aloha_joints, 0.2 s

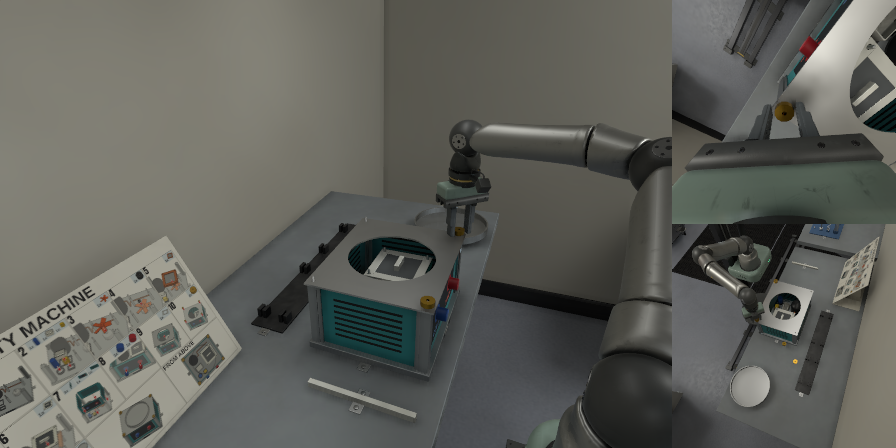R joints 102 60 83 87 -60 85 -150, 341 -474 191, 0 0 -100, 74 67 0, 34. Torso joints 510. Base. Camera 186 468 671, 41 -80 -44, -90 -44 -5
[1.777, 1.051, 1.446, 1.523, -1.044, 1.490, -2.619, 0.31, 0.510, 0.000, 0.000, 0.000]

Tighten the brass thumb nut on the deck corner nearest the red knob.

[1.770, 1.011, 1.396, 1.523, -0.998, 1.452, -2.232, 0.00, 0.511, 0.000, 0.000, 0.000]
